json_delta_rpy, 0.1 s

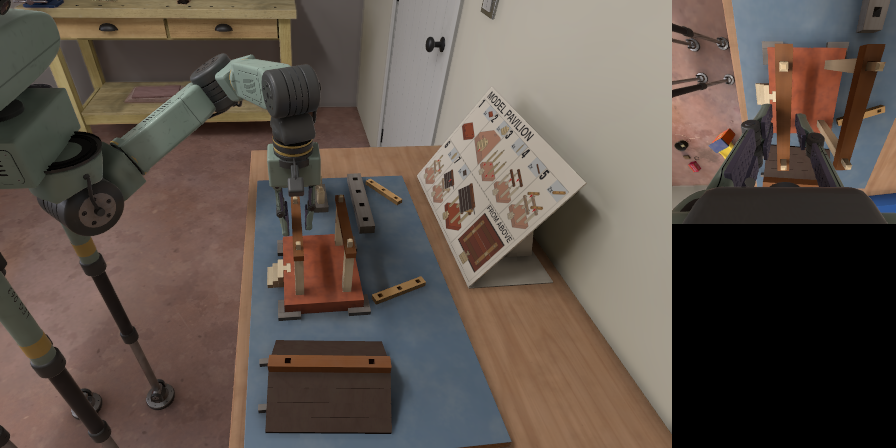R 625 -81 174, 1 1 -100, 100 0 1, 29. Base. Camera 614 -676 670, 11 76 -65, 99 -11 3

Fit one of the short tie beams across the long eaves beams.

{"arm": {"position": {"x": 11.9, "y": -1.2, "z": 13.0}, "rotation": {"roll": 0.0, "pitch": 0.0, "yaw": -3.5}}}
